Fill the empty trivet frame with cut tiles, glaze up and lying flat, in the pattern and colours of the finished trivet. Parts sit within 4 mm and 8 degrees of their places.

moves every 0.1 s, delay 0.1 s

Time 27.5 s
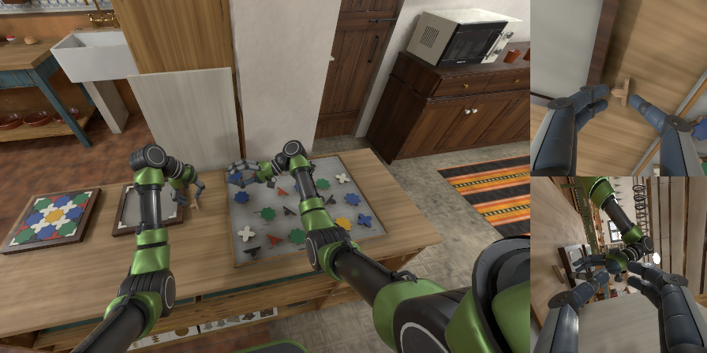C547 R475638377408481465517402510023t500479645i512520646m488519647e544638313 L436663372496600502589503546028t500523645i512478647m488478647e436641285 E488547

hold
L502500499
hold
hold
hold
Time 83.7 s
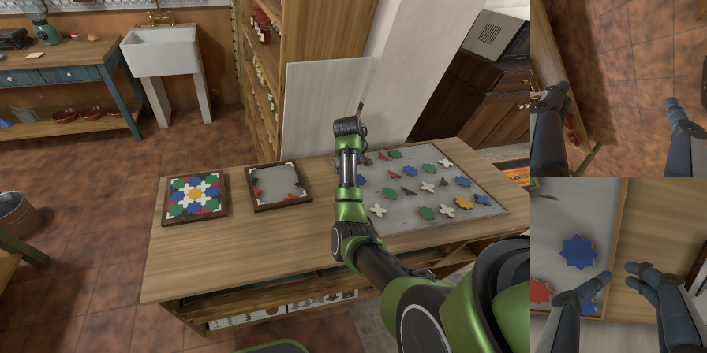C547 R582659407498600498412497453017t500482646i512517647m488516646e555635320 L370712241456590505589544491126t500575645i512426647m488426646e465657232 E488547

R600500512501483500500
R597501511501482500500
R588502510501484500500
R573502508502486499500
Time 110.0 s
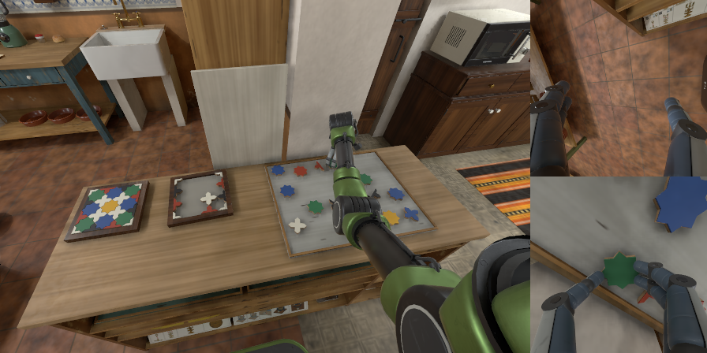C547 R573669431499600499444499417040t500471646i512528647m488528647e556626332 L371716240456590504589544491126t500575645i512426647m488426646e466660231 E488547

Rt500512496i500490497m500491498
R500499499t500511497m500491498
R500492499
R500484499t500510497
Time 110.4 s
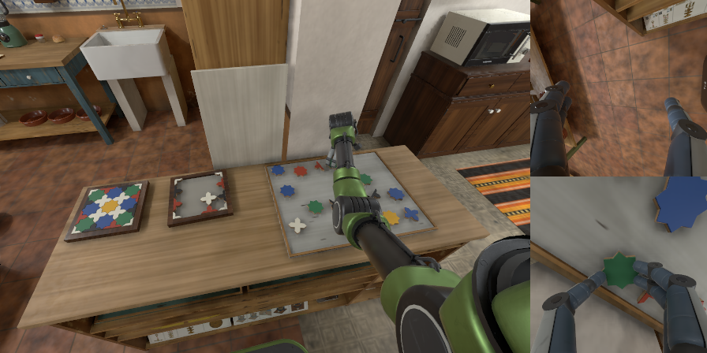C547 R573669431499600499444499417037t500474645i512528647m488528646e556626332 L371716240456590504589544491126t500575645i512426647m488426646e466660231 E488547

R497478497i500491498
R493477493500499500500
R481482486500497500500m500492498
R468487480500495500500
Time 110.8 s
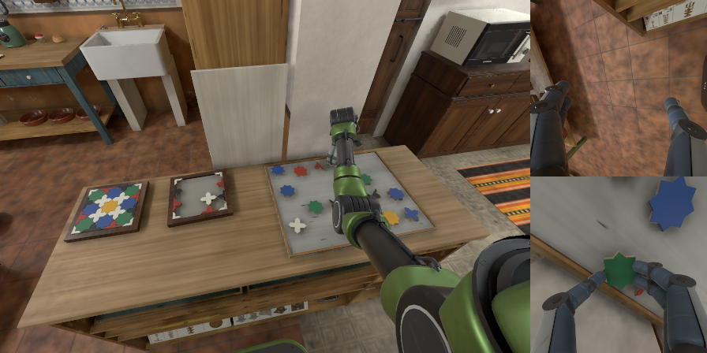C547 R572664430499600499444499417037t500474645i512528647m488528646e556626332 L371716240456590504589544491126t500575645i512426647m488426646e466660231 E488547

R451493473500492500500
R438496469499490500500
R428499466499487500500
R424499466499486500500
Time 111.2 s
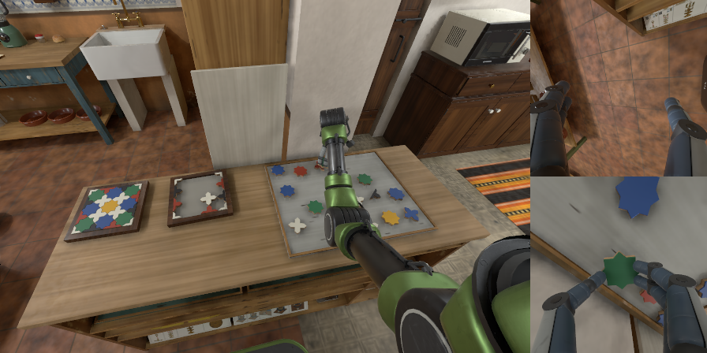C547 R559661423499600499451499413037t500474645i512528647m488528646e550633326 L371716240456590504589544491126t500575645i512426647m488426646e466660231 E488547

R422500465500485500500
R421499465500485500500
R421500465499484501500
R421499465499484501500
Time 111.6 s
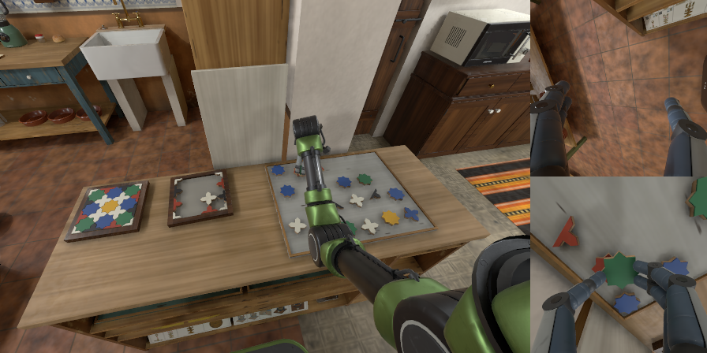C547 R533661412500600499466499406037t500474645i512528647m488528646e540640318 L371716240456590504589544491126t500575645i512426647m488426646e466660231 E488547

R422499465499484501500
R421499465500483500500
R422499465500483500500
R421500464500483500500
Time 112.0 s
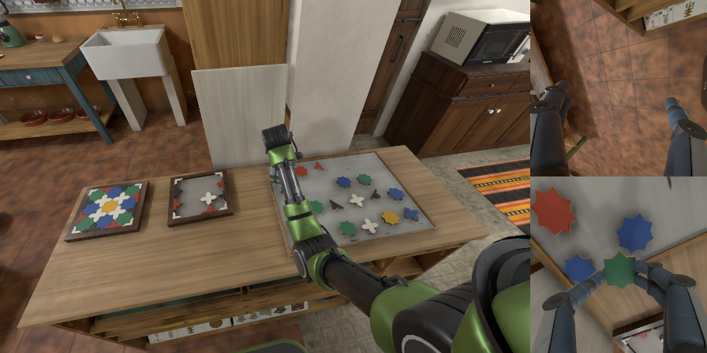C547 R507661401500600499484499401037t500474645i512528647m488528646e530643311 L371716240456590504589544491126t500575645i512426647m488426646e466660231 E488547

R422500464499483501500
R422499464499483501500
R424500465500484501500
R428502466500485501500
